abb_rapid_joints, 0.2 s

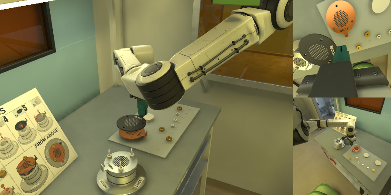R joints -53 66 102 107 -63 -86 -40, 711 -50 151, 1 -1 -100, -31 -95 1, 3. Torso joints 551. Base. Camera 397 835 688, 29 -85 -45, -95 -32 0
MoveAbsJ [-52.9,65.8,102.1,107.3,-63.1,-85.9,-39.7], vmax, fine, tool0;
g_MoveTo 2.9;
Set_torso [551.0];
Set_base [0.0,0.0,0.0];

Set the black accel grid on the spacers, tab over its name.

MoveAbsJ [-57.3,66.3,101.5,106.6,-64.0,-86.3,-43.4], vmax, fine, tool0;
g_MoveTo 0.0;
Set_base [0.0,-0.1,0.0];
